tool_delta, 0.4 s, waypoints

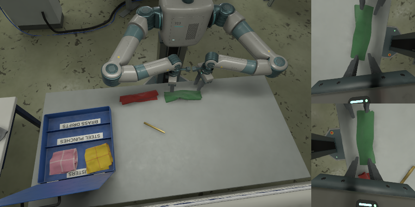R 151 1080 668, 8 100 -1, -13 0 -99, 36. L 320 1079 684, -8 100 -3, -36 0 93, 37. Base. Camera 2045, 3 89 45, 100 -4 0

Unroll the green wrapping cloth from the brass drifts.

R485503514493495561496 L482490514507495439497 B500500500
